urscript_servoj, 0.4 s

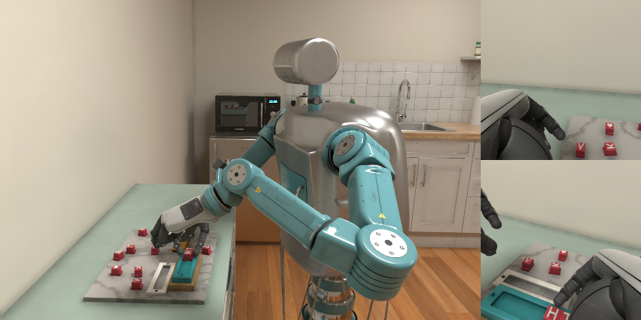R joints 55 0 -68 111 4 -97 103, 456 123 60, 15 53 -84, 96 -28 0, 12, tips 15 28 124, 15 67 125, 7 44 65. L joints 47 63 -33 133 49 -71 88, 502 214 130, 18 -54 -82, -94 -33 1, 29, tips 15 -16 124, 15 -77 125, 7 -43 74. Torso joints 251. Base. Camera 548 998 490, -24 -94 -23, -97 24 1
servoj([0.9546, -0.0009, -1.1914, 1.9355, 0.0657, -1.6868, 1.7935]) # right
rq_move(223) # right
set_thumb([0.015, 0.028, 0.124]) # right
set_index([0.015, 0.067, 0.125]) # right
set_middle([0.007, 0.044, 0.065]) # right
servoj([0.8248, 1.0912, -0.5715, 2.3131, 0.8559, -1.2329, 1.5295]) # left
rq_move(178) # left
set_thumb([0.015, -0.016, 0.124]) # left
set_index([0.015, -0.077, 0.125]) # left
set_middle([0.007, -0.043, 0.074]) # left
set_torso([0.251])
set_base([0.000, 0.000, 0.0000])

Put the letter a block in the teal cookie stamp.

servoj([0.9931, 0.1205, -1.0774, 2.0223, 0.2397, -1.6227, 1.6482]) # right
rq_move(180) # right
set_thumb([0.015, 0.017, 0.124]) # right
set_index([0.015, 0.077, 0.125]) # right
set_middle([0.007, 0.043, 0.072]) # right
servoj([0.8274, 1.0881, -0.5731, 2.3128, 0.8547, -1.2366, 1.5297]) # left
rq_move(179) # left
